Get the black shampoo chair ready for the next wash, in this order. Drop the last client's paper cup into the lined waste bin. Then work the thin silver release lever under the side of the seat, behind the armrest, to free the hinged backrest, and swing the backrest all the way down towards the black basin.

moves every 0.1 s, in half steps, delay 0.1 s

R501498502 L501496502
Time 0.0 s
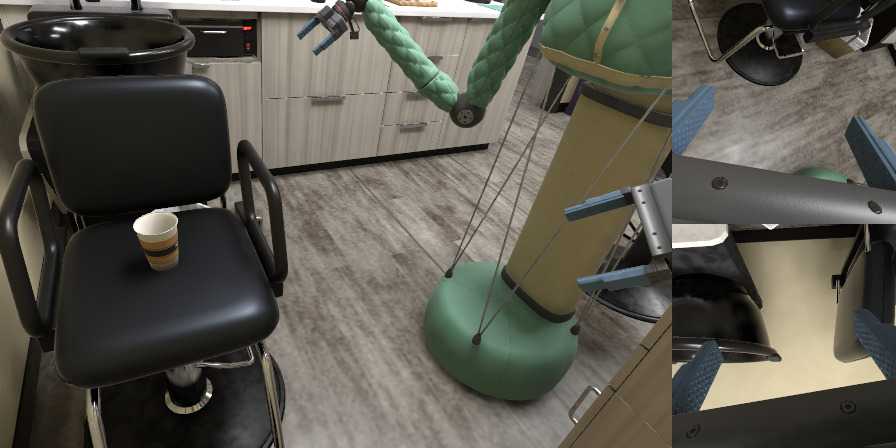C535 R484579604429566474547516413110e623615591 L589583363433566533518472594110e750559363

E508499
E529495
E560490
E594484
E624479
E645475
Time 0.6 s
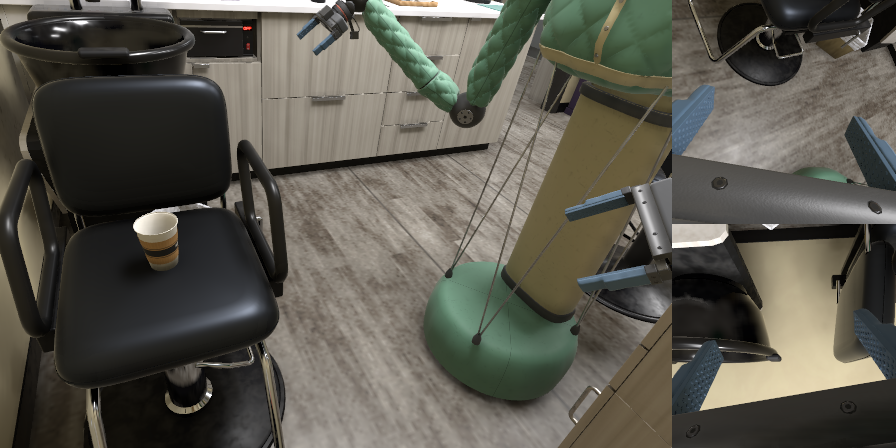C535 R484579604429566474547516414110e622615592 L590583363433566533518472594110e750559363

E655474
E656474
E645476
E624479
E595484
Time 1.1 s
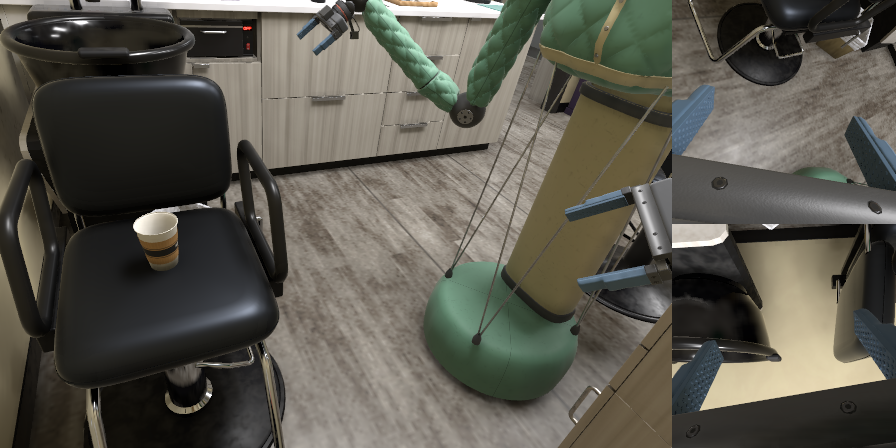C535 R484579604429566474547516414110e622615592 L590583363433566533518472594110e750559363

E559490
hold
hold
hold
hold
